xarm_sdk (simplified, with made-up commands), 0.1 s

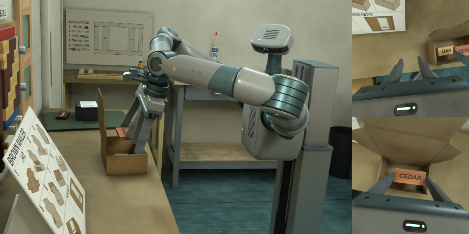R 616 116 120, 45 5 -89, 12 -99 0, 109. L 594 382 152, 23 -14 -96, 10 -98 17, 50. Base. Camera 674 1583 551, -15 -96 -25, -99 14 6
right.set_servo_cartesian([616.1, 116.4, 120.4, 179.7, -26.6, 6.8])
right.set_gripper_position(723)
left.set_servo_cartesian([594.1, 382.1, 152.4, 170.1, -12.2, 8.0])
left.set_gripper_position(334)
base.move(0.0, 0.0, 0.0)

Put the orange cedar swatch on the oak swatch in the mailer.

right.set_servo_cartesian([618.1, 136.7, 114.2, 180.0, -27.1, 6.5])
right.set_gripper_position(637)
left.set_servo_cartesian([594.2, 381.5, 153.0, 170.0, -12.2, 7.9])
